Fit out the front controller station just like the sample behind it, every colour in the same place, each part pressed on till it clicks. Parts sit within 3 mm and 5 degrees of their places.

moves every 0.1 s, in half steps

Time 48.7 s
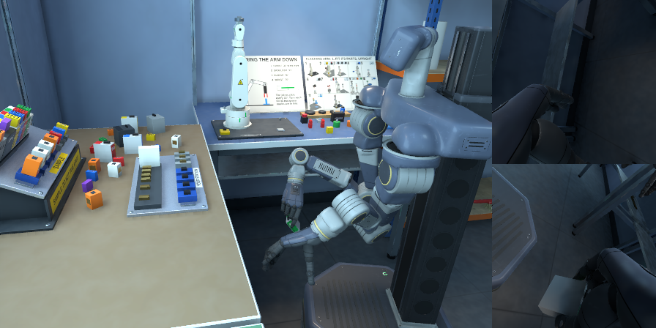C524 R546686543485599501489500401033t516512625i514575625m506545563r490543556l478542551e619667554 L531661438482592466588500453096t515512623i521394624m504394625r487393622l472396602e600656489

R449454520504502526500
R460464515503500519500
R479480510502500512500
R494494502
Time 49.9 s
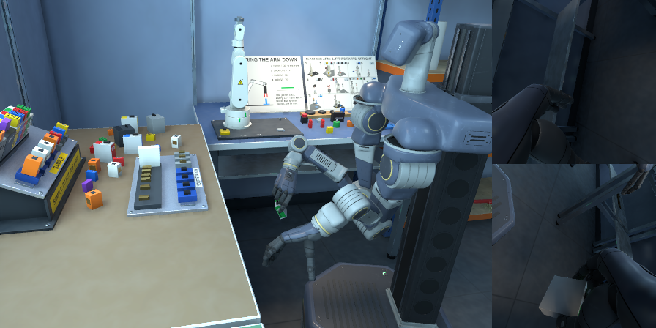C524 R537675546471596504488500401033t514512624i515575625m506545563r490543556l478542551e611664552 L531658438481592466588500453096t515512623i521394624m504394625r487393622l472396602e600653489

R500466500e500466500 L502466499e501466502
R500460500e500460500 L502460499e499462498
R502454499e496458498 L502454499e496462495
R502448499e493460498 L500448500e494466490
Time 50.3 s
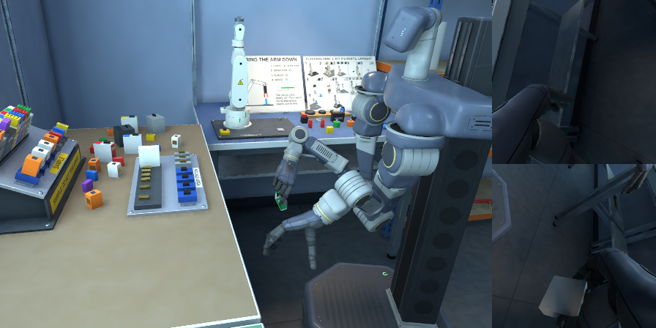C524 R537665546471596503488500401033t514512624i515575625m506545563r490543556l478542551e611656552 L531648438481592466588500453096t515512623i521394624m504394625r487393622l472396602e600645488

R502448499e493460498 L500450500e494466490
R501456502e497460500 L502458499e499462498
R502458499e500460500 L502458499e499460498
R502458499e500460500 L502458499e500460500
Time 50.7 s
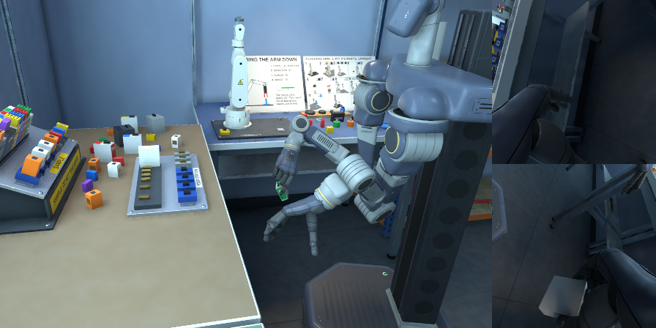C524 R537656546471596504488500401033t514512624i515575625m506545563r490543556l478542551e610647552 L531639438481592466588500453096t515512623i521394624m504394625r487393622l472396602e599637487

R502458499e500460500 L502460499e500460500
R500462500e502460499 L503462500e503458503
R500460500e502460499 L503460500e501458502
R503458500e500460500 L500458500e499460498
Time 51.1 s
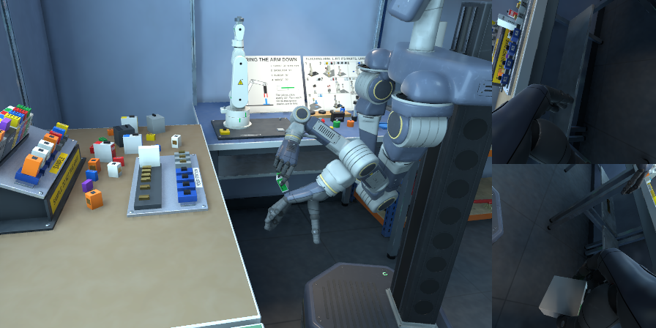C524 R536646546471596504488500401033t514512624i515575625m506545563r490543556l478542551e610638551 L531629438481592466588500453096t515512623i521394624m504394625r487393622l472396602e599628487

R503458500e500460500 L502460499e499460498
R502462499e503460500 L502462499e501460502
R500458500e500460500 L502458499e499460498
R500458500e500460500 L502458499e500460500
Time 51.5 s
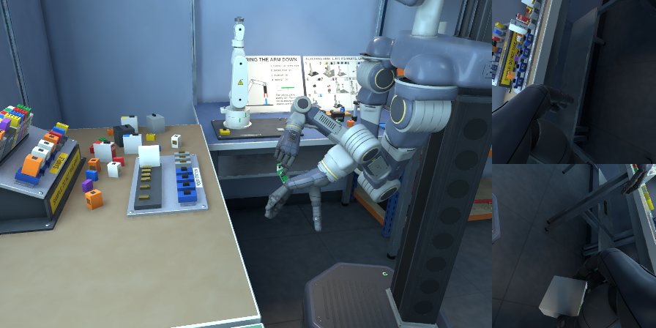C524 R536636547471596504488500401033t514512624i515575625m506545563r490543556l478542551e610629552 L531620438482592466588500453096t515512623i521394624m504394625r487393622l472396602e599619487

R502460499e502460499 L502460499e501458502
R502458499e500460500 L501458502e500460500
R502456499e500460500 L501458502e499460498
R501458502e500460500 L502460499e500460500
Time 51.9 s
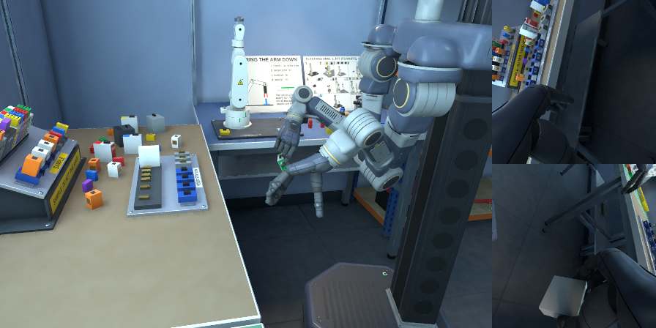C524 R536627546471596504488500401033t514512624i515575625m506545563r490543556l478542551e610620552 L531611438482592466588500453096t515512623i521394624m504394625r487393622l472396602e599610487

R502460499e502460499 L502462499e501458502
R502458499e499460498 L502458499e499460498
R502458499e500460500 L502458499e499460498
R503460500e503460500 L502460499e501458502
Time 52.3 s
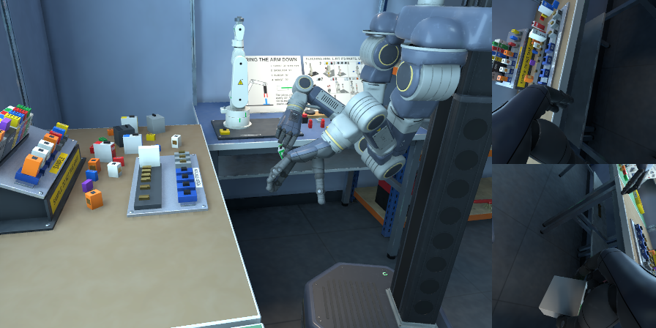C524 R536618546471596504488500401033t514512624i515575625m506545563r490543556l478542551e610611552 L531602438482592466588500453096t515512623i521394624m504394625r487393622l472396602e599601487

R503458500e500460500 L503458500e500460500
R502458499e500460500 L503458500e500460500
R500458500e499460498 L502458499e500460500
R502458499e499460498 L502458499e499460498
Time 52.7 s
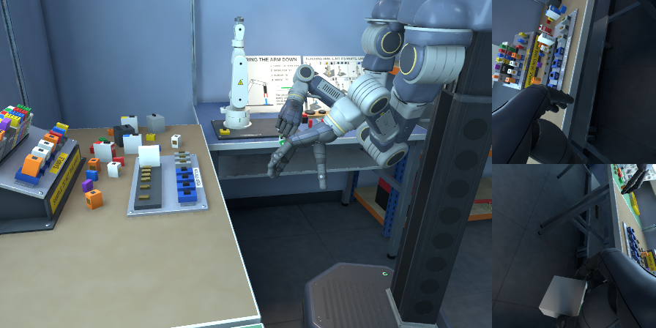C524 R536609546471596504488500401033t514512624i515575625m506545563r490543556l478542551e610602551 L531592438481592466588500453096t515512623i521394624m504394625r487393622l472396602e599592487

R502460499e500460500 L502460499e501460502
R503460500t502524496e501460502 L502462499e501458502
R503460500e500460500 L501460502e501460502
R502460499e500460500 L501460502e500460500
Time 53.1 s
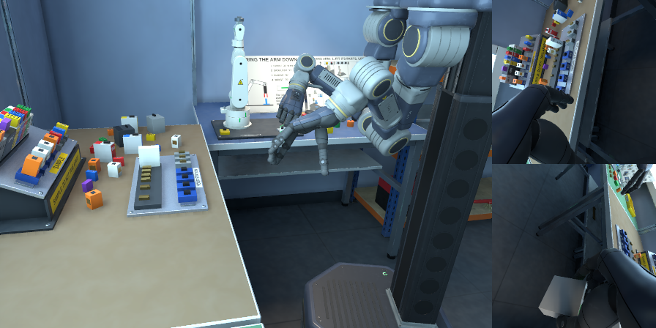C524 R537602547471596504488500401033t514512624i515575625m506545563r490543556l478542551e610593552 L531585438481592466588500453096t515512623i521394624m504394625r487393622l472396602e599582487

R502458499e500460500 L502460499e499460498
R501458502e499460498 L503458497e499460498
R502458499e500460500 L502460499e500460500
R502458499e500460500 L502460499e500460500
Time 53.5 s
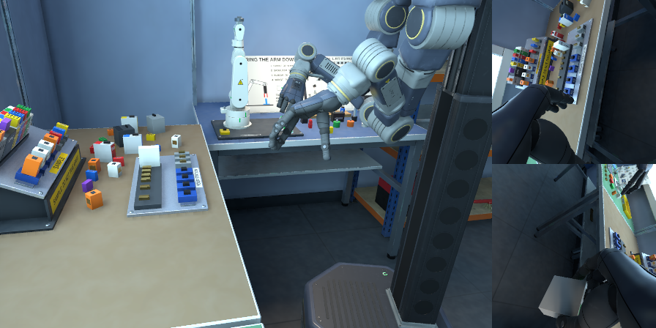C524 R536591546471596504488500401033t514512624i515575625m506545563r490543556l478542551e610584552 L531575438481592466588500453096t515512623i521394624m504394625r487393622l472396602e599574487

R503458500e499460498 L503458500e502460499
R502458499e500460500 L503458500e500460500
R502460499e501460502 L502462499e501458502
R502466499e506460500 L502466499e504454507
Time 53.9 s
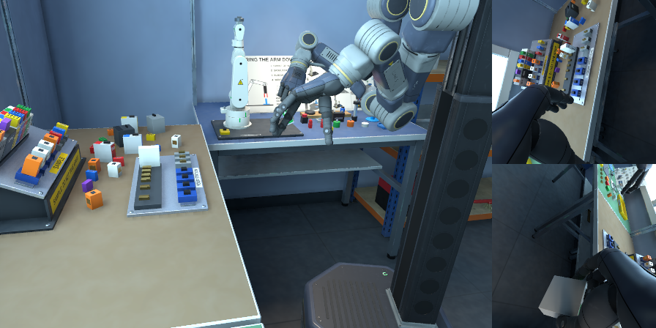C524 R536583546471596504488500401033t514512624i515575625m506545563r490543556l478542551e610575552 L531566438482592466588500453096t515512623i521394624m504394625r487393622l472396602e599564487

R502472499e508460501 L503470500e509452514
R503478500e506470500 L503478500e505464509
R503482500e503482500 L502484499e501482502
R502488499 L502490499e499494498
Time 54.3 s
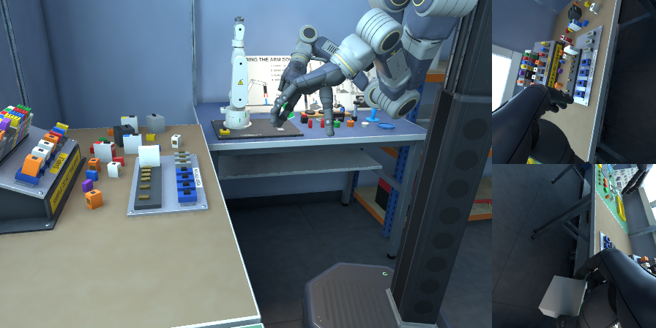C524 R537579547471596504488500401033t514512624i515575625m506545563r490543556l478542551e612568552 L531562438481592466588500453096t515512623i521394624m504394625r487393622l472396602e600557489

hold
hold
hold
hold
B504499505
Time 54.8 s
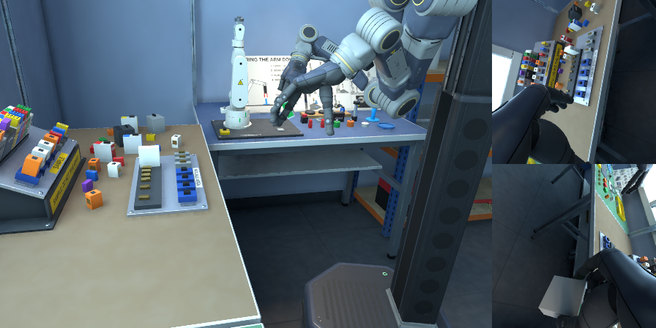C524 R536578546471596504488500401033t514512624i515575625m506545563r490543556l478542551e612568552 L531562438481592466588500453096t515512623i521394624m504394625r487393622l472396602e600556489

B511498515
B520496527
B529494539
B537493550
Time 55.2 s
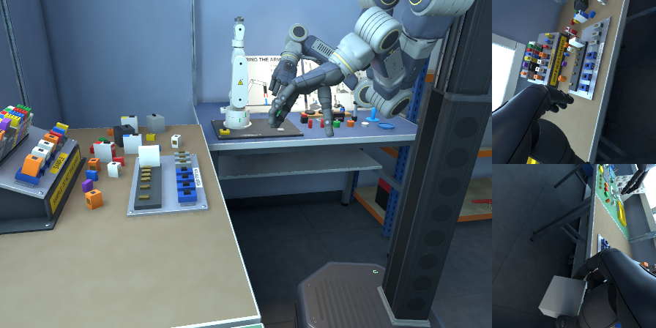C524 R526578542470595501496500400033t514512624i515575625m506545563r490543556l478542551e599568553 L529561434484592464592501460096t515512623i521394624m504394625r487393622l472396602e593556490

B544493558
B549492565
B553492571
B555492574
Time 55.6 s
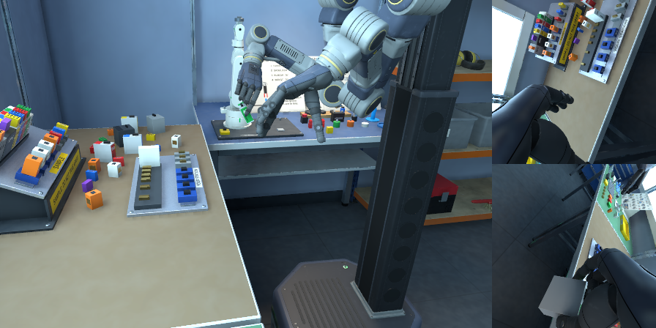C524 R501578529471596496513500401033t514512624i515575625m506545563r490543556l478542551e568568552 L523561423490592462597500476096t515512623i521394624m504394625r487393622l472396602e574556489

B555492574
B554492573
B552492570
B548492565
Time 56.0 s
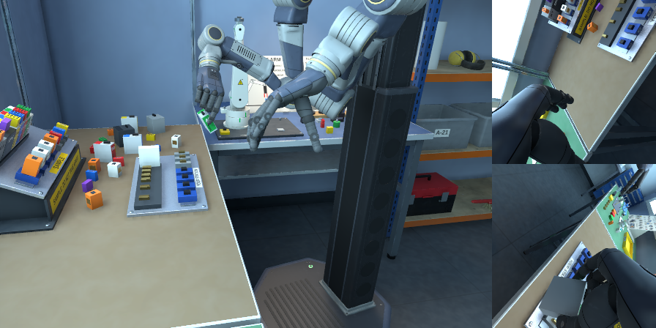C524 R473578506473596490535500406033t514512624i515575625m506545563r490543556l478542551e534568543 L518562407499592461600500499096t515512623i521394624m504394625r487393622l472396602e554556483

B542493557
B536494548
B528495537
B519496526
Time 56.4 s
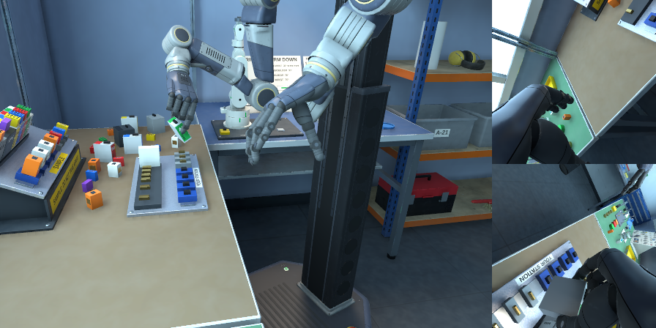C524 R456578483475596485551500414033t514512624i515575625m506545563r490543556l478542551e512568533 L518562394506592462599500516096t515512623i521394624m504394625r487393622l472396602e541556477

B510498514
hold
hold
hold
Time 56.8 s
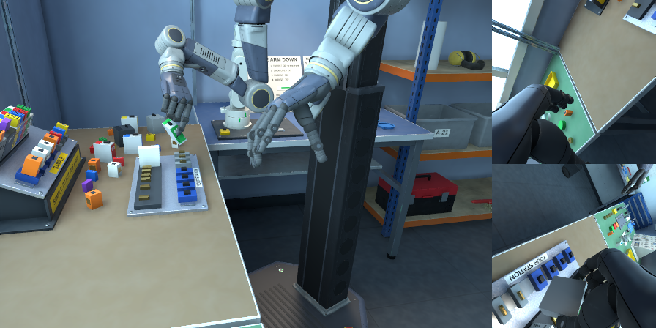C524 R454578480475596484553500415033t514512624i515575625m506545563r490543556l478542551e509568531 L518561393507592462598500519096t515512623i521394624m504394625r487393622l472396602e539556475

hold
hold
hold
hold
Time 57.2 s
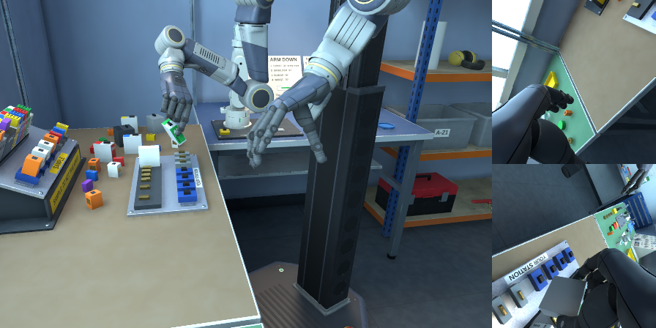C524 R454578480475596484553500415033t514512624i515575625m506545563r490543556l478542551e509568531 L518562392507592462598500519096t515512623i521394624m504394625r487393622l472396602e540556475

hold
hold
hold
R496478514498502502500
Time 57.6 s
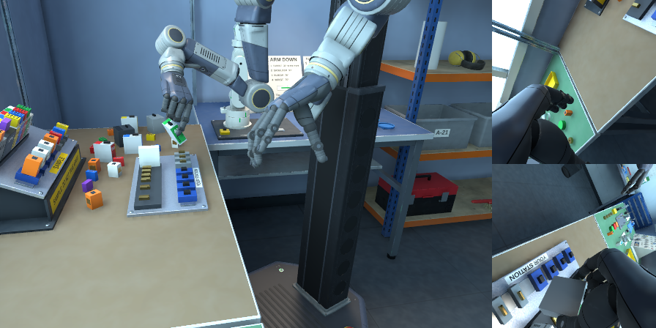C524 R454578480475596484553500415033t514512624i515575625m506545563r490543556l478542551e509568531 L518561393507592462598500519096t515512623i521394624m504394625r487393622l472396602e539556475

R491458530496502506500
R483466558492504512500
R476482585490508518500
R472494597488510520500
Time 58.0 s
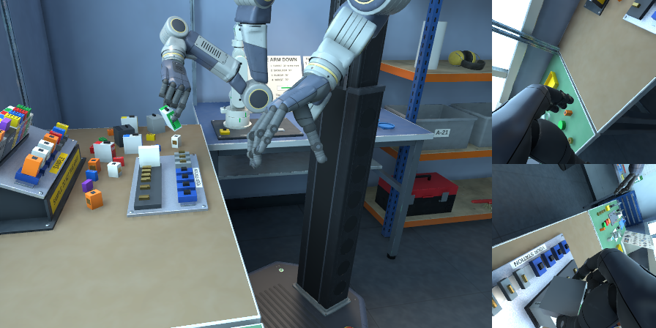C524 R450572492466592480550500413033t514512624i515575625m506545563r490543556l478542551e510568531 L518562392507592462598500519096t515512623i521394624m504394625r487393622l472396602e539556475

R470500599488510522500
R470504597490510522500
R470508595490510520500
R472520591490508520500
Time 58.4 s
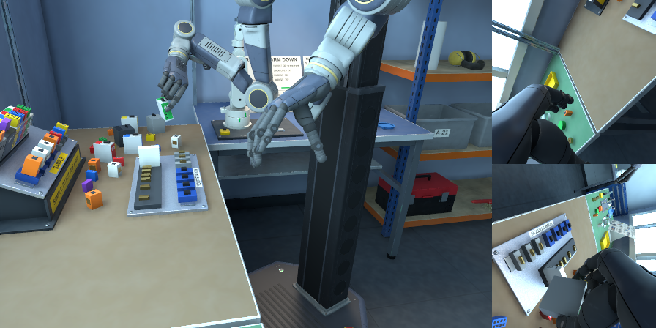C524 R442572513450583475543499410033t514512624i515575625m506545563r490543556l478542551e513567531 L518561393507592462598500519096t515512623i521394624m504394625r487393622l472396602e540556475

R474530585492508520500
R479536566494508516500
R487538546496506512500
R493536532498504508500
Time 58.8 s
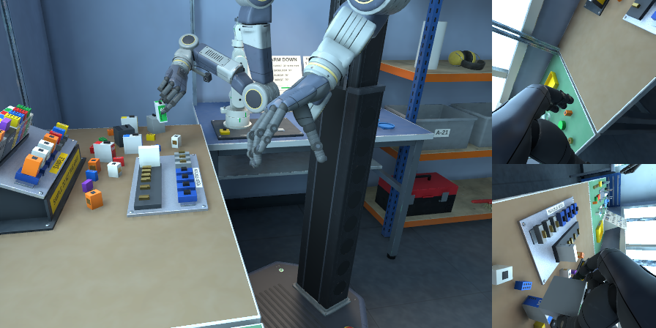C524 R436580528439575474539499408033t514512624i515575625m506545563r490543556l478542551e513567529 L518561393507592462598500519096t515512623i521394624m504394625r487393622l472396602e540556475

R497534524500502504500
R496536518500502504500
R496536514
R498538512500502502500
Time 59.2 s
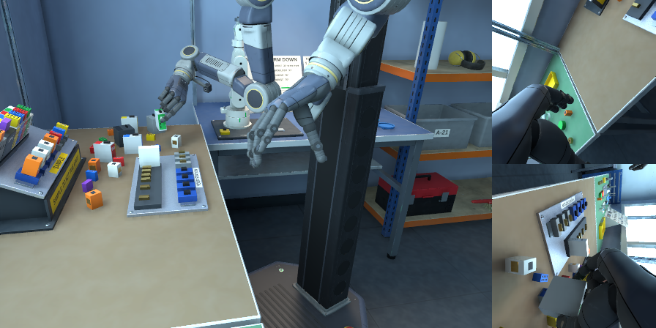C524 R435587532436573474537500407033t514512624i515575625m506545563r490543556l478542551e514567529 L518561392507592462598500519096t515512623i521394624m504394625r487393622l472396602e540556475

R500538510t503524496
R502538506500500502500
R500538504
R502538502
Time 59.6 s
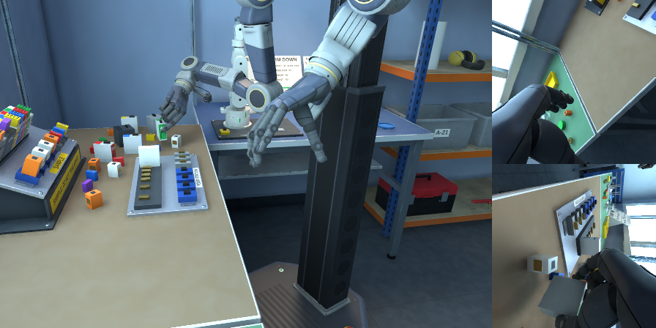C524 R434596534435572474537500407033t516512624i515575625m506545563r490543556l478542551e516567530 L518561393507592462598500519096t515512623i521394624m504394625r487393622l472396602e540556475

R502534500
R502524500
R502514500
hold
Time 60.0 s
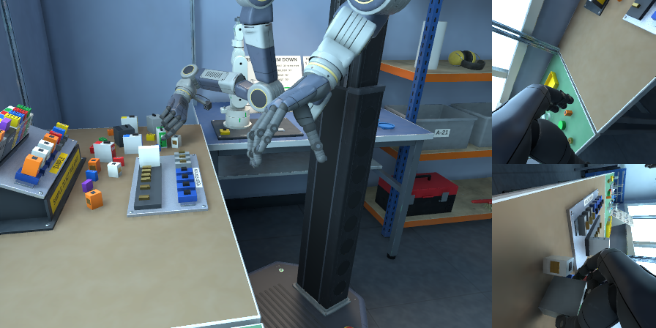C524 R434603534435571474537500407033t515512624i515575625m506545563r490543556l478542551e517567531 L518561393507592462598500519096t515512623i521394624m504394625r487393622l472396602e540556475

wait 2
Rt501518498i502483497
R502502500t501506500i501494500
Rt500499500i500501500
R502502500498500500500t500498500i500502500
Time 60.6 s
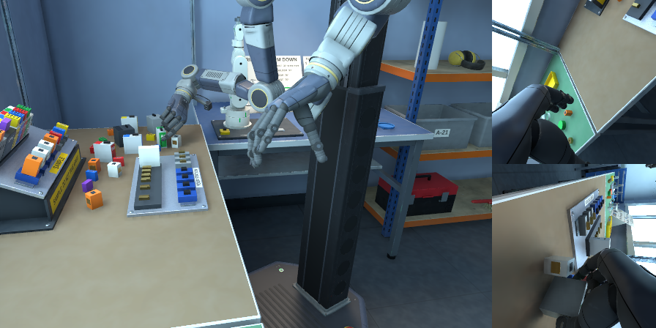C524 R434603534435571474537500407035t514510624i514577626m506545563r490543556l478542551e517567531 L518561393507592462598500519096t515512623i521394624m504394625r487393622l472396602e540556475

Rt500497500i500503500
Rt501496500i500504500
Rt501494500i500509500m500499505r500498504l500500503
Rt501497500m500498507r500499504l500499503
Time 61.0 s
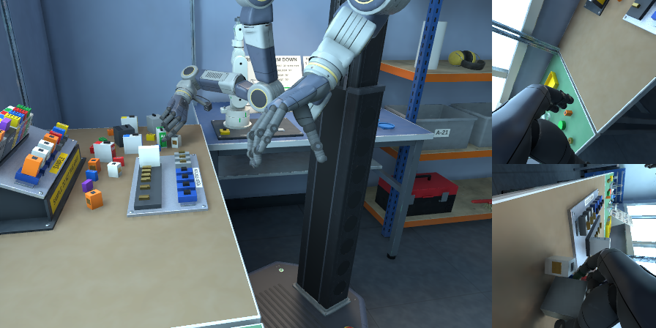C524 R434603534435571474537499407044t515505624i514584626m506544566r490542558l478541552e517567531 L518561393507592462598500519096t515512623i521394624m504394625r487393622l472396602e540556475

Rt501500500m500498508r500498507l501498506
Rm500500506l500499504
Rm500501504r500500504l500500503
Rr500500502l500500502
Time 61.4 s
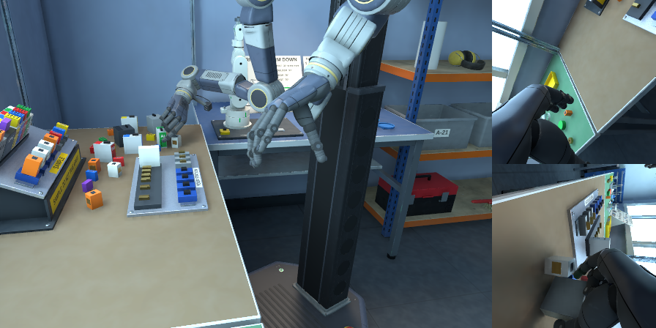C524 R434603534435571474537499407044t515506624i514586626m506544573r490541564l478540558e517567531 L518561393507592462598500519096t515512623i521394624m504394625r487393622l472396602e540556475

Rr500500502
Rm500500501
R502498500r500500502l500500501
Rr500500501
R502492500
R502468500l501499501
